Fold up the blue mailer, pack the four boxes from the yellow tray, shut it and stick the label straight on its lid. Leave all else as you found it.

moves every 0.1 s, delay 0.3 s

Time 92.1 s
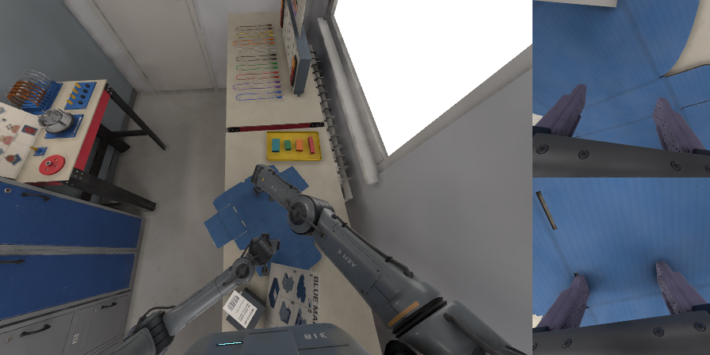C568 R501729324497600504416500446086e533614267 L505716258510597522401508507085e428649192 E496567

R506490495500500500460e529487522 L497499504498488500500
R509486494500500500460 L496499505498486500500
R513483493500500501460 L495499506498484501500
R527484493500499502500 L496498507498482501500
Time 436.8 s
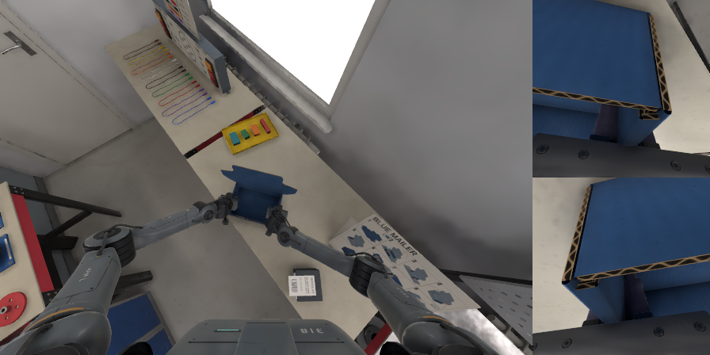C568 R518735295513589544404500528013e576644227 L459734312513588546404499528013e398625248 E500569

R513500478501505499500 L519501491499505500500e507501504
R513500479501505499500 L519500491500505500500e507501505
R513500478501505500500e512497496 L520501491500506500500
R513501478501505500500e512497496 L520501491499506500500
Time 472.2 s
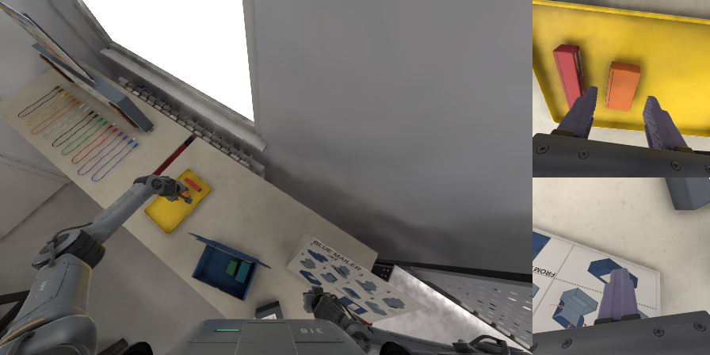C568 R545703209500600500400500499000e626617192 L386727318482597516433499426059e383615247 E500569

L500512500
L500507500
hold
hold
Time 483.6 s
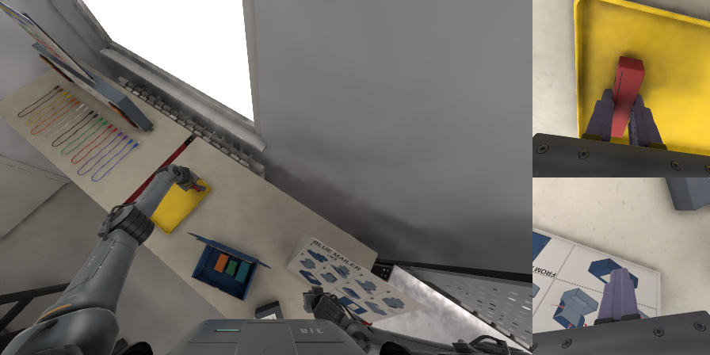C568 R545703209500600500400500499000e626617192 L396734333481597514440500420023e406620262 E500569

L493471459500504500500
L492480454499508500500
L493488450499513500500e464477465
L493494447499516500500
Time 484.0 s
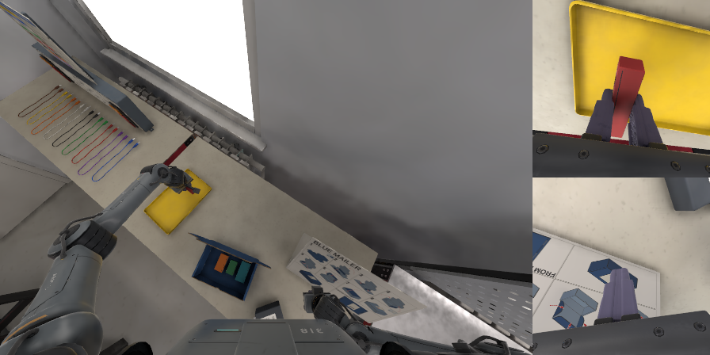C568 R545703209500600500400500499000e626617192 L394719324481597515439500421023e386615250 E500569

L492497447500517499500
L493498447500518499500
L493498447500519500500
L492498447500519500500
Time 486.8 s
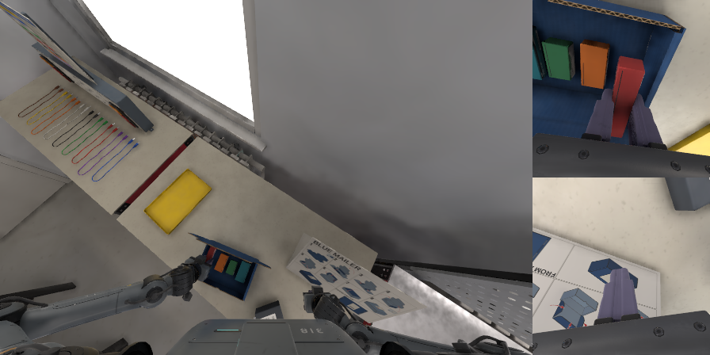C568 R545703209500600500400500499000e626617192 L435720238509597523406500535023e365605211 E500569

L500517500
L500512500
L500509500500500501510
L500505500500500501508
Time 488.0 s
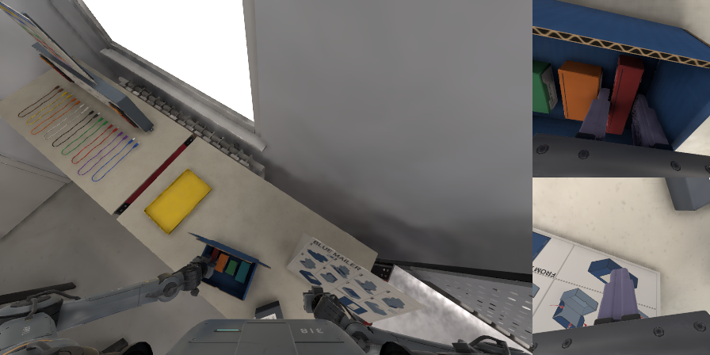C568 R545703209500600500400500499000e626617192 L435734238508597523406499535031e371614211 E500569

L500460500
L500475500
hold
hold
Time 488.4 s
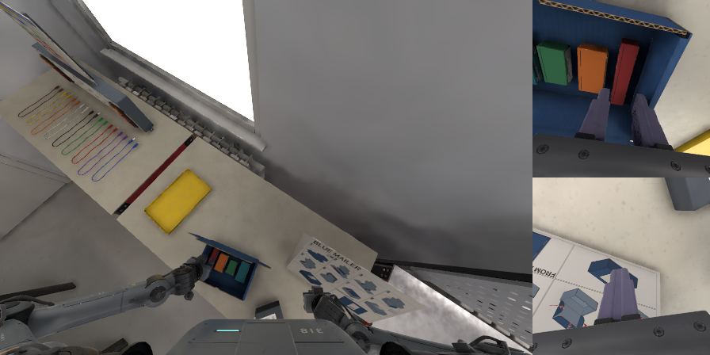C568 R545703209500600500400500499000e626617192 L435719238508597523406499535031e365605211 E500569

hold
L486499506501492500497
L471499511502484500500
L465499513502482500500
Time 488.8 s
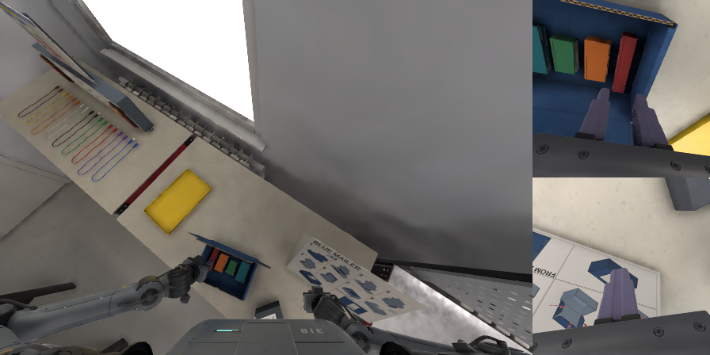C568 R545703209500600500400500499000e626617192 L435712238508597523406499535031e363601211 E500569

L466498513502482501500
L467498512502481501500
L466499512502481501500
L465499513502482501500
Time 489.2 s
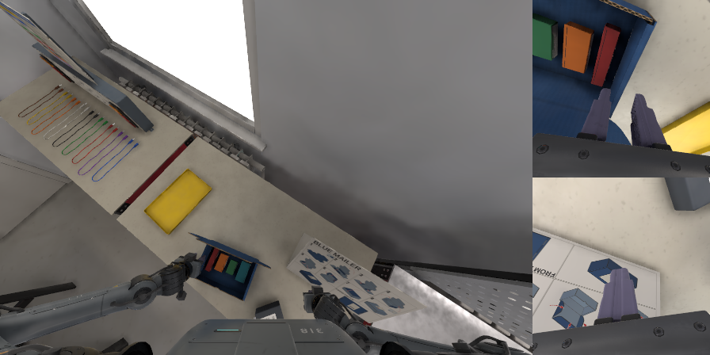C568 R545703209500600500400500499000e626617192 L425712242503596526401499517028e360596210 E500569

L466498513502482500500
L466499512502481500500
L466500513502481501500
L467502514502481501500
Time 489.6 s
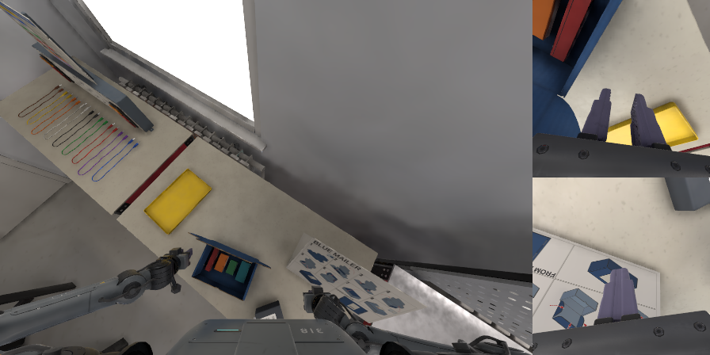C569 R545703209500600500400500499000e626617192 L410711247494596529401498488028e358590210 E500569

L468504516502482501500
L469508517502482501500
L470512518502481501500
L471515519502481501500e504512508
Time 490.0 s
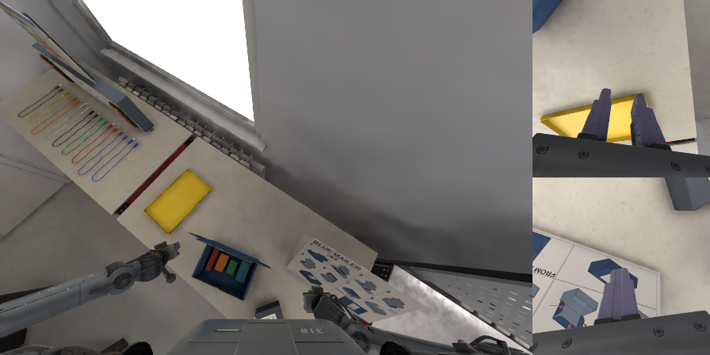C569 R545703209500600500400500499000e626617192 L395711253485595529408498460028e357586210 E500569

L471517521502482501500
L473518521502483500500
L476520517502485500500
L482523513501491501500
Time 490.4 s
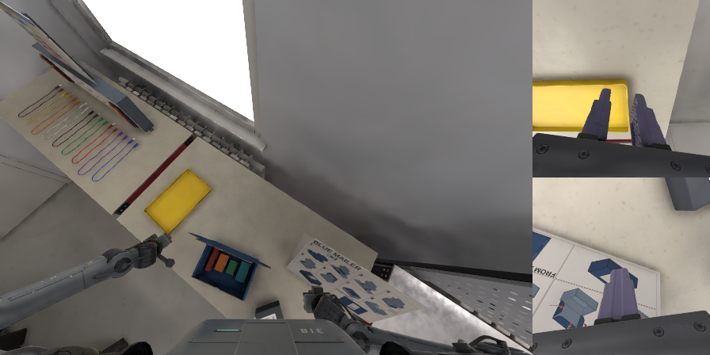C569 R545703209500600500400500499000e626617192 L381716261476594526423498436028e358589213 E500569

L488524510
L493521506
L494516504500500500500
L496512503
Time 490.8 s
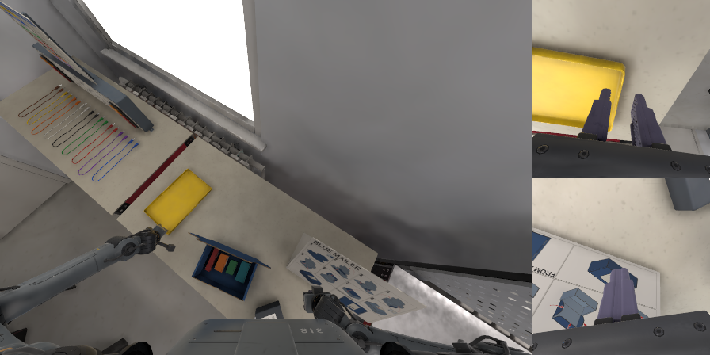C568 R545703209500600500400500499000e626617192 L371725268470593523439500421028e362598216 E500569

L497510503
L497510502
L498509501
L498505501
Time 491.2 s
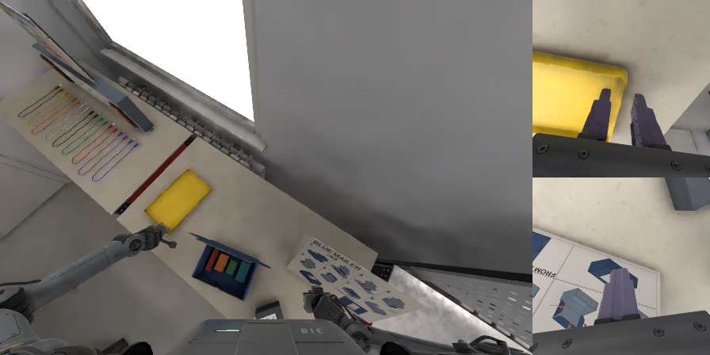C569 R545703209500600500400500499000e626617192 L368733271470593523439500421028e365604217 E500569

hold
hold
L501500500500500500472
hold
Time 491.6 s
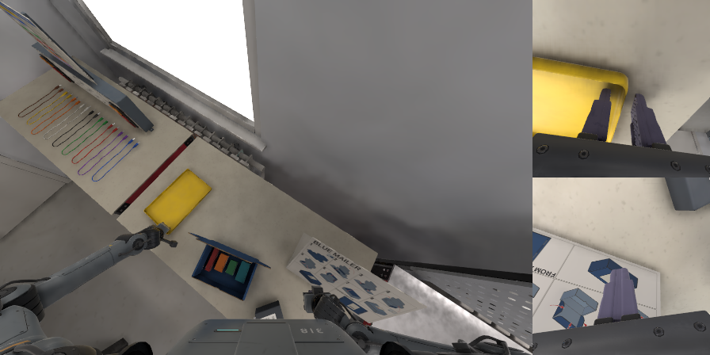C568 R545703209500600500400500499000e626617192 L367737271470593523439500421028e367607218 E500569

hold
hold
hold
hold
hold
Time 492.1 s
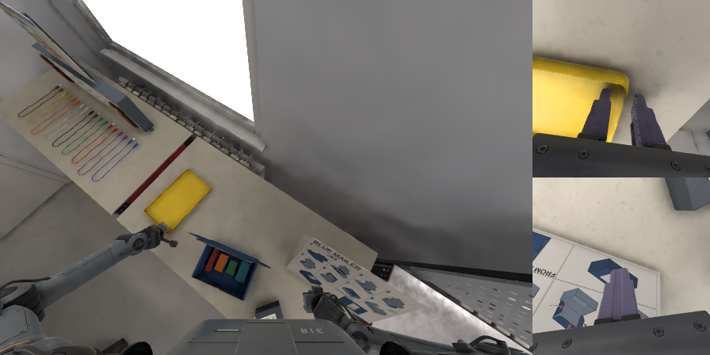C568 R545703209500600500400500499000e626617192 L367737272470593523439500421027e367607218 E500569

hold
L500500501
L501500506
L502499513
L504499521
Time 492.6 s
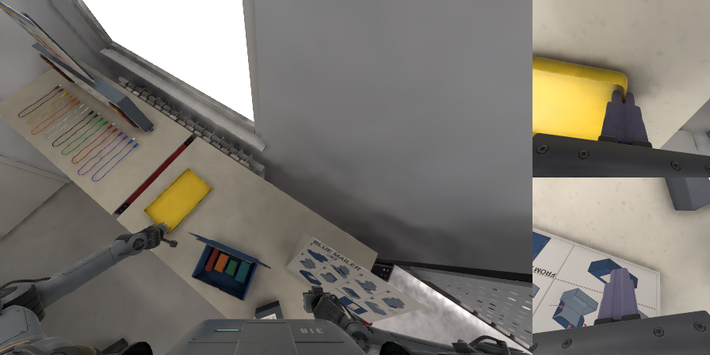C568 R545703209500600500400500499000e626617192 L367737272470593523439500421002e367607218 E500569

L505499526
L506500528e508508515
L506500529
L506499529
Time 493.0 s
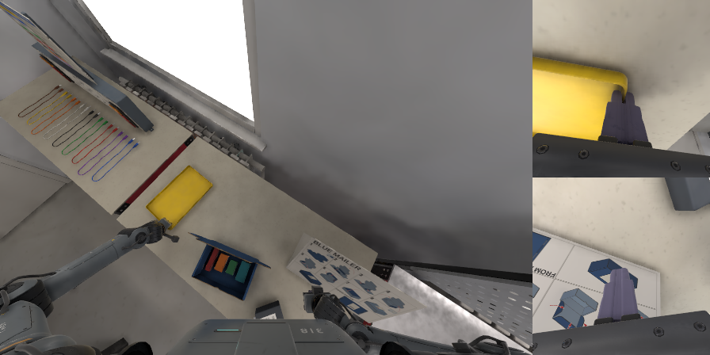C569 R545703209500600500400500499000e626617192 L368737278470593523439500421002e368609220 E500569

L505500528
L505500528
L506499528
L506500528
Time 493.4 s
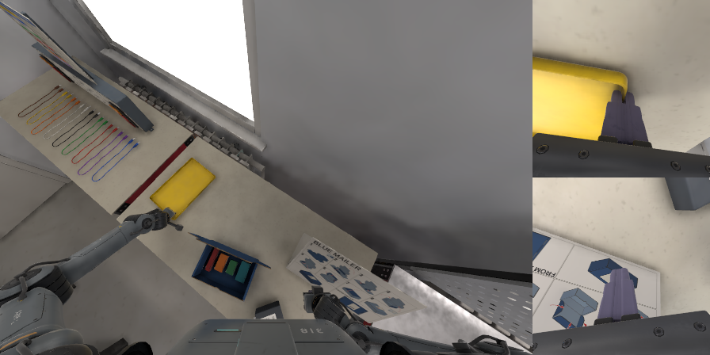C568 R545703209500600500400500499000e626617192 L371736291470593522439500421002e372613226 E500569

L505500527
L505500522
L504500516500500500524
L501499508
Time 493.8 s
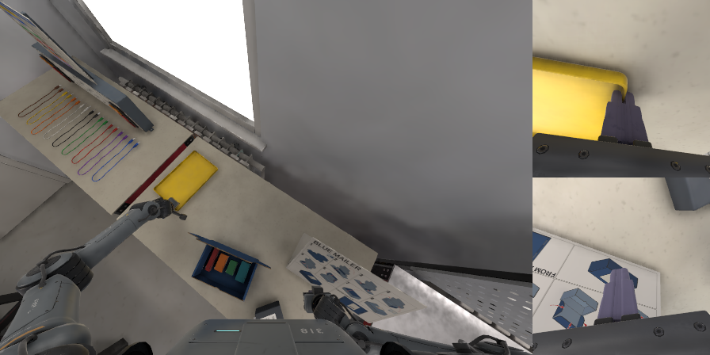C569 R545703209500600500400500499000e626617192 L373736303470593522439500421002e378617233 E500569

hold
L500500500
hold
hold
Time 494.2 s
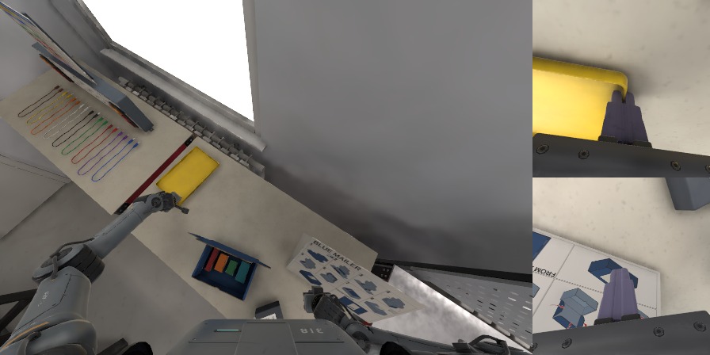C568 R545703209500600500400500499000e626617192 L374736309470593522439499421002e382619238 E500569

L501499499
L503491497e492492498
L505482496
L505475495
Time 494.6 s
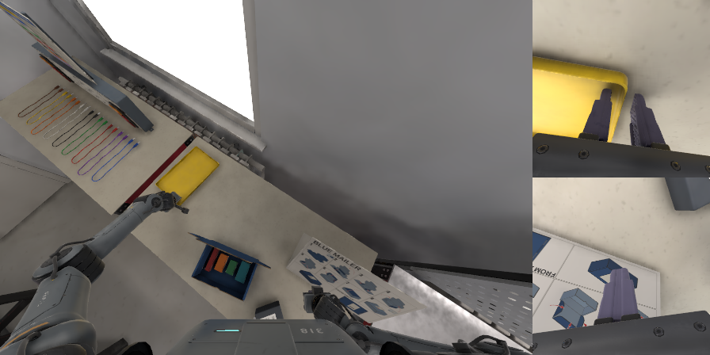C568 R545703209500600500400500499000e626617192 L374736309470593522439500421026e382619238 E500569

L506472494
L506469495
L506470496
L504482497500500500500
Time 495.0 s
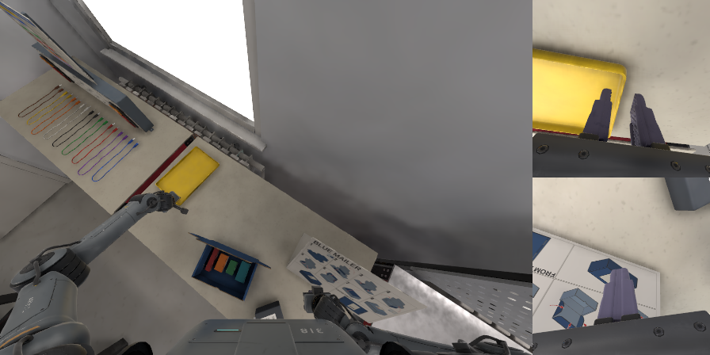C568 R545703209500600500400500499000e626617192 L377728307470593523439500421026e377615236 E500569

L501494499
L500500500
hold
hold
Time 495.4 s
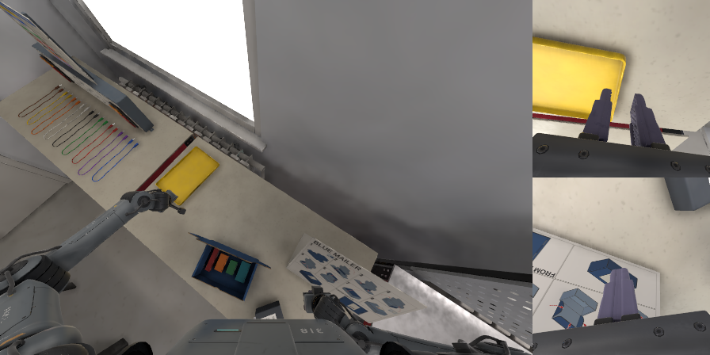C568 R545703209500600500400500499000e626617192 L379718305470593523439500421026e371609232 E500569

hold
R500498500 L500498500e499495502
R500491500e500491500 L500491500e499489502
R500483500e500483501 L500483501e500483500
R500480500e500479500 L500480500e500480499
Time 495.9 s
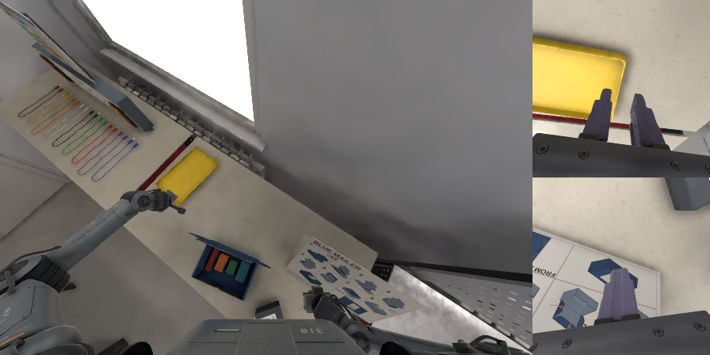C568 R545703209500600500400500499000e626617192 L378718305470593523439500421026e371609232 E500569

R500482500e499481499 L500482500e500481500
R499489500e499489499 L500489500e500488500
hold
hold
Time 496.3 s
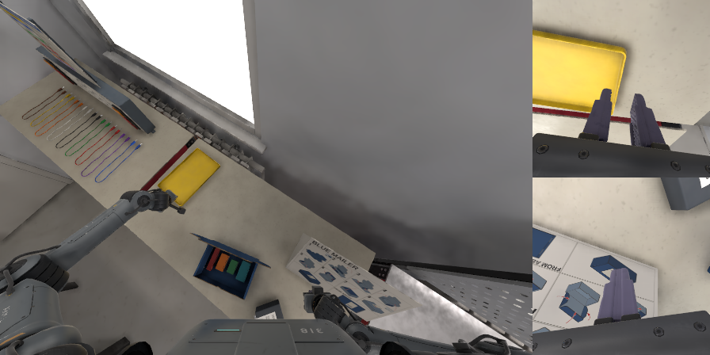C569 R546708208500600500400500499000e627622191 L379722304470593523439500421026e371613231 E500569

R501500500
hold
hold
B498502500
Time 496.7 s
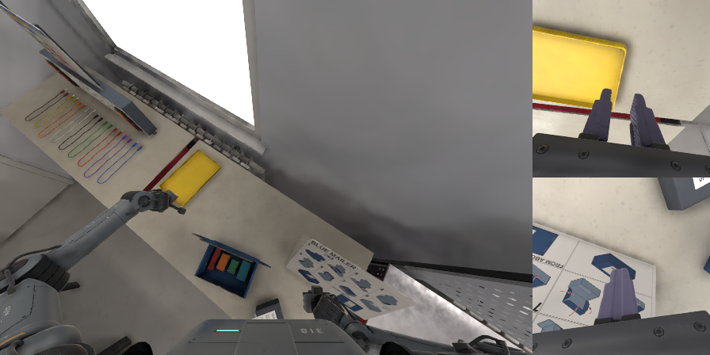C569 R542706206500600500400500500000e623620188 L377721303470593523438500421026e369612230 E500569

B491505500
B483511501
B474516501
B466521501
B458526501
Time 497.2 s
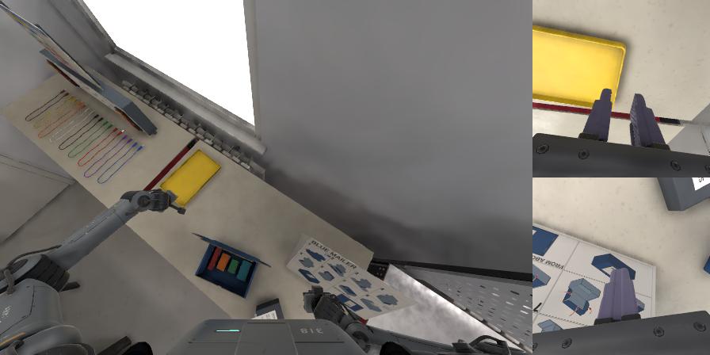C568 R543703207500600500400500500000e624617189 L378718306471593523438500422026e370609232 E500569

B453530501
B449532501
B446534501
B444535501
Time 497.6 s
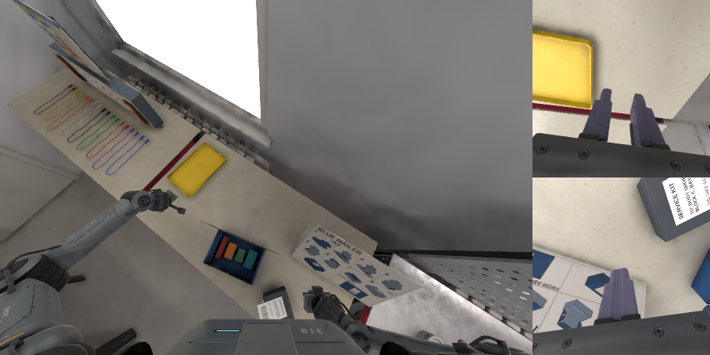C569 R549705202500600500400500501000e630619183 L384720301471593523437500422026e375611228 E500569

B444534501
R500500500 B445533502
B448532502
B453530501
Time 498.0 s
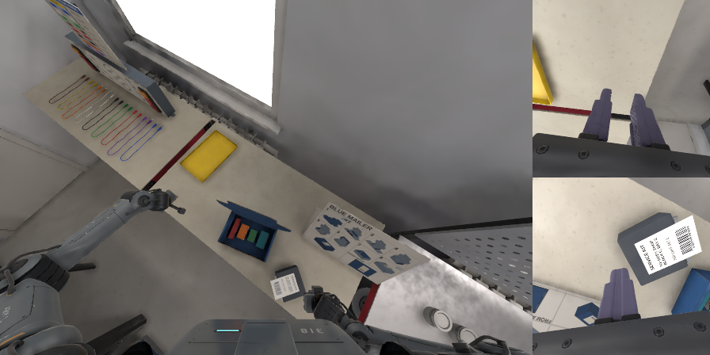C569 R542706197500600500400500500000e623620180 L377720295470593523438500421026e369611223 E500569

B459526501
B465522501
B472517501
B481511500
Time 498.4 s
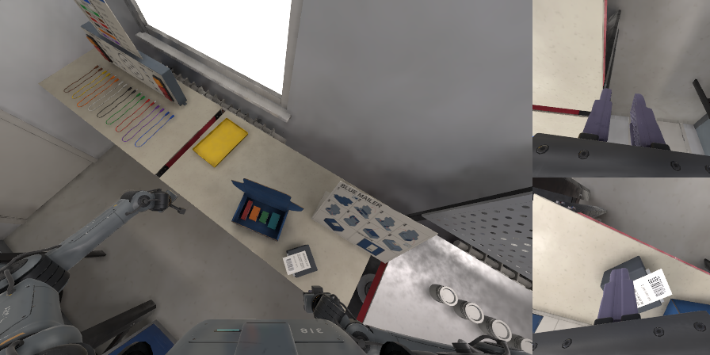C569 R543707202500600500400500501000e624621184 L378721300470593523438500422026e370612228 E500569

B491506500
hold
hold
hold
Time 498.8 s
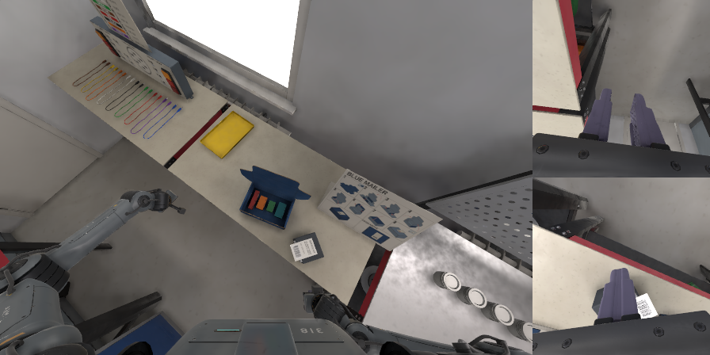C569 R544708203500600500400500501000e625622186 L378722302470593523438500422026e370613230 E500569

hold
hold
hold
hold
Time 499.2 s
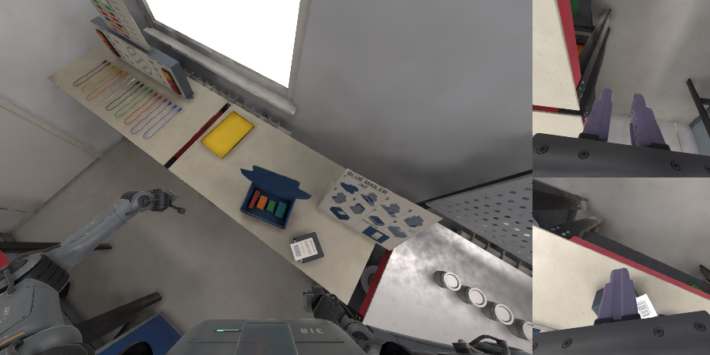C569 R544708204500600500400500501000e625622186 L379723303471593523438500422026e371613230 E500569

R500495507504500500540 L501496497499504500521
R501490515507500500540e499512540 L502492495499507499500
R504489520508500500540e492513536 L501490495499508499500
R504489515508500500540 L501491493498509499500
R506489523510497500540e490511513 L502488491497512499500
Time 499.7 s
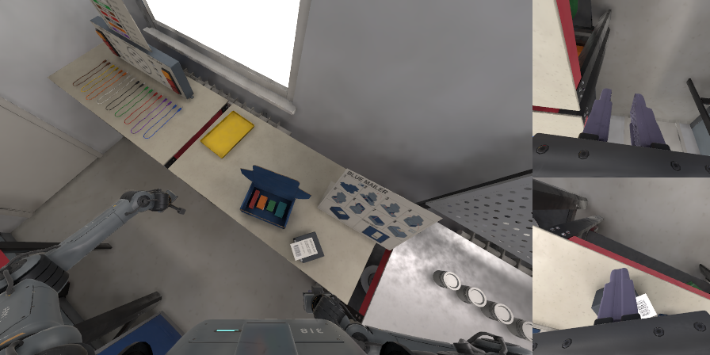C569 R544707205500600502400500501000e625623191 L379722302471593523436499423026e370613230 E500569

R505488531510494500539e499501499 L503484489497516499500
R504490531507492500500e510489500 L503484489497515499500
R502495526504490501500e518477508 L503487491498513498500
R500497525503489501500e523472510 L503488493498512498500
